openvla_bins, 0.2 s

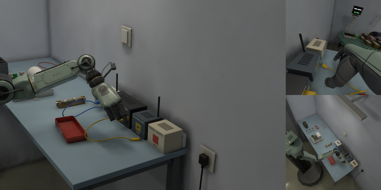R -86 95 1565, 34 82 46, 39 33 -86, 51, tips 20 10 148, 20 107 150, 8 52 90, -13 48 80. Base. Camera 747, 4 -93 -36

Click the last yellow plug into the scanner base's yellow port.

135 152 120 127 129 128 80 129 134 117 128 123 121 128 128 128 128 128 128 128 128 128
